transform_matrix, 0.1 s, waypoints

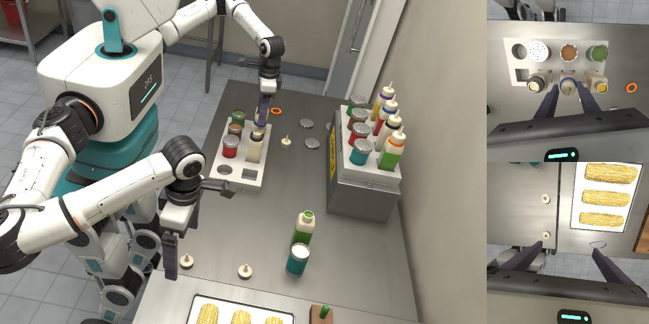R 360 -345 1057, 0 0 -100, 0 -100 0, 128. L 425 289 995, 0 0 -100, -23 97 0, 47. Base. Camera 526 -849 1780, -9 75 -66, 97 21 11
right matrix: 1.000 0.000 0.000 0.360 0.000 -1.000 0.000 -0.345 0.000 0.000 -1.000 1.057; gripper: 0.128
left matrix: -0.973 -0.232 0.000 0.425 -0.232 0.973 0.005 0.289 -0.001 0.004 -1.000 0.995; gripper: 0.047
base: 0.000 0.000 0.000

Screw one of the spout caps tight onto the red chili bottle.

left matrix: -0.965 -0.261 0.000 0.424 -0.261 0.965 0.005 0.290 -0.001 0.005 -1.000 0.995; gripper: 0.026
